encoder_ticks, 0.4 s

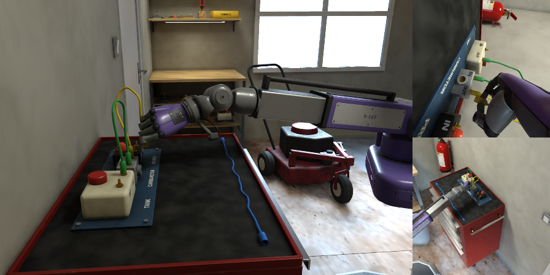R joints -35 99 183 16 -29 -81, 754 501 86, 87 6 -49, 1 99 14, 0, tips 18 37 103, 19 58 104, 7 33 70, -8 29 65, -17 31 57. Torso joints 536. Camera 334 1229 363, 30 -90 -31, -95 -32 -1
1650,3179,183,2229,1723,1125,0,18,37,103,19,58,104,7,33,70,-8,29,65,-17,31,57,536

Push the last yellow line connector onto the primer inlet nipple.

1700,3150,193,2381,1792,859,0,19,49,96,22,45,96,7,32,71,-8,29,64,-16,31,57,536
